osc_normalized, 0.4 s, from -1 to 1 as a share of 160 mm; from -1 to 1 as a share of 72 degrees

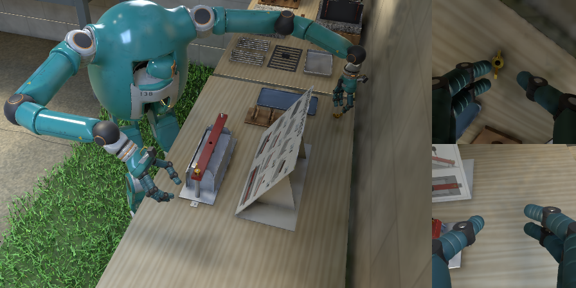R 655 -173 179, 60 52 -61, 65 -76 0, 45, tips 0 -31 146, 12 30 146, -12 31 146. L 478 651 63, 0 1 -100, 97 -25 -1, 28, tips 0 23 146, 12 -22 147, -12 -23 147. Base. Camera 1399 -475 1066, -64 38 -67, 49 87 3

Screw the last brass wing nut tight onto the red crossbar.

[0.000, 0.000, 0.000, 0.000, 0.000, 0.000, 0.29, 0.000, 0.000, 0.000, 0.000, 0.000, 0.000, 0.000, 0.000, 0.000, -0.029, 0.010, -0.167, -0.003, -0.003, -0.076, 0.55, 0.000, 0.000, 0.000, 0.000, 0.000, 0.000, 0.000, 0.000, 0.000, 0.000, 0.000, 0.000]
